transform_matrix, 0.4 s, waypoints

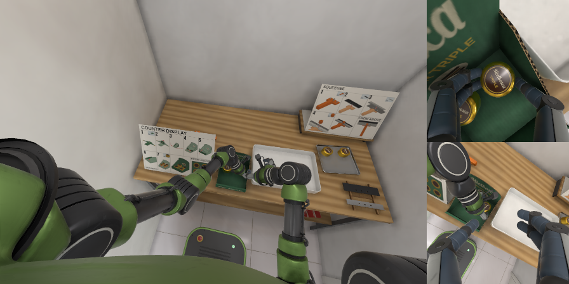R 450 -118 281, 60 11 -80, 55 -78 30, 66, tips 0 -42 145, 12 41 146, -12 41 147. L 531 -62 36, 31 -21 -93, -68 -73 -7, 52, tips 0 35 145, 12 -35 146, -12 -33 147. Base. Head 12 58. Camera 101 14 1002, 52 11 -85, 21 -98 0
right matrix: 0.588 0.547 0.595 0.450 0.614 -0.781 0.111 -0.118 0.526 0.300 -0.796 0.281; gripper: 0.066; thumb: 0.000 -0.042 0.145; index: 0.012 0.041 0.146; middle: -0.012 0.041 0.147
left matrix: 0.659 -0.685 0.312 0.531 -0.655 -0.726 -0.211 -0.062 0.371 -0.065 -0.926 0.036; gripper: 0.052; thumb: 0.000 0.035 0.145; index: 0.012 -0.035 0.146; middle: -0.012 -0.033 0.147
base: 0.000 0.000 0.000
head: 0.207 1.011

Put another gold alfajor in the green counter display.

right matrix: 0.589 0.547 0.595 0.450 0.614 -0.782 0.112 -0.118 0.526 0.299 -0.796 0.281; thumb: 0.000 -0.043 0.145; index: 0.012 0.042 0.146
left matrix: 0.659 -0.684 0.312 0.531 -0.655 -0.726 -0.210 -0.061 0.371 -0.066 -0.926 0.031; gripper: 0.059; thumb: 0.000 0.038 0.145; index: 0.012 -0.037 0.146; middle: -0.012 -0.037 0.147
